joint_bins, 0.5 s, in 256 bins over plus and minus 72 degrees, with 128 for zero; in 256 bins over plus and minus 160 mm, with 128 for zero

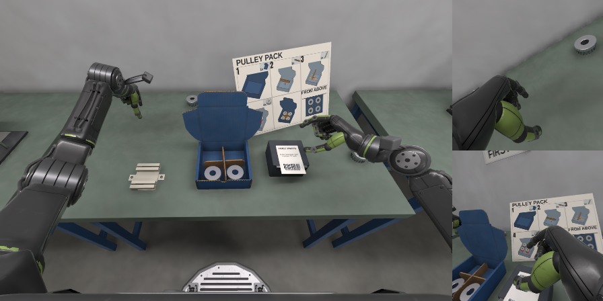R joints -1 53 2 115 92 -37 12, 466 -233 178, 21 77 -60, 94 2 35, 39, tips 15 9 124, 15 84 125, 6 44 74, -10 40 66, -21 39 59. L joints 56 27 -26 61 25 -73 22, 677 336 108, 0 -1 -100, -97 -24 0, 40, tips 15 -9 124, 15 -84 125, 6 -44 74, -10 -40 66, -21 -39 59. Torso joints 437. Base. Head 0 52. Camera 97 0 580, 62 0 -78, 0 -100 0

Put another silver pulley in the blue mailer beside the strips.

128 128 128 128 128 128 128 105 128 128 128 128 128 128 128 128 128 128 128 128 128 128 128 128 128 128 128 128 128 128 106 128 128 128 128 128 128 128 128 128 128 128 128 128 128 128 128 190 122 112 128 128
